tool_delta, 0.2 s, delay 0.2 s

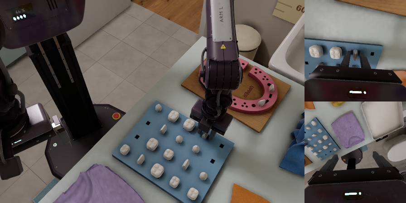R -225 499 218, 1 100 0, -87 1 -49, 110. L 162 788 424, 0 100 0, 83 0 -56, 29. Base. Camera 831, -1 82 57, 100 1 0

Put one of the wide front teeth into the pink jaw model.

R500500500 L500500504500500500471 B500500500
